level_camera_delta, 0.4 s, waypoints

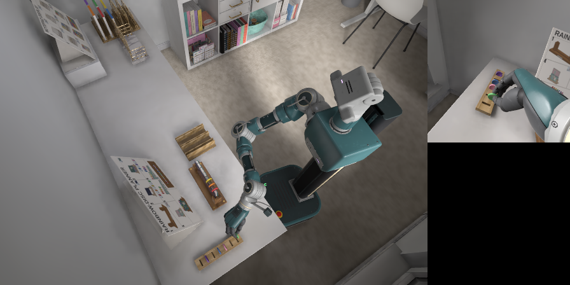R 77 1152 152, 1 90 -44, -82 -24 -51, 0, tips 15 38 124, 23 53 125, 7 54 125, -10 40 60, -21 40 54. Base. Camera 1990, -1 89 46, 100 1 0

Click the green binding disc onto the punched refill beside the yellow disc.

R471443555504463513500t502515495i498492497m499493497r500501497l500500498 B500500500
